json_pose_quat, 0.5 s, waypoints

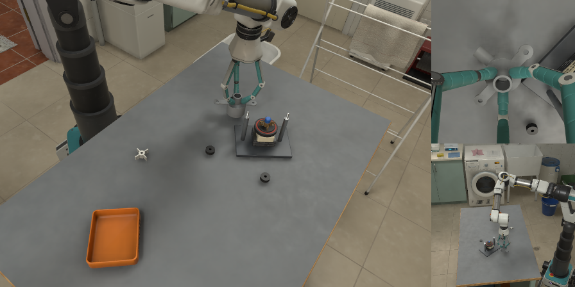R 404 -432 69, -1 0 -100, -17 -99 1, 19, tips 0 -15 199, 13 8 199, -16 9 199. Base. Camera 64 -1062 706, 27 59 -76, 94 -34 7
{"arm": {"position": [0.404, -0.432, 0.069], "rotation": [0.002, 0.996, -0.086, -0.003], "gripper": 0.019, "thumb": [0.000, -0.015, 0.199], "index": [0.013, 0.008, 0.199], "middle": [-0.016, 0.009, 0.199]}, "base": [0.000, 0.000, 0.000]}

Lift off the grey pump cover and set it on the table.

{"arm": {"position": [0.403, -0.429, 0.049], "rotation": [0.000, 0.996, -0.086, -0.002], "gripper": 0.004, "thumb": [0.000, -0.006, 0.197], "index": [0.003, 0.002, 0.195], "middle": [-0.005, 0.001, 0.195]}}
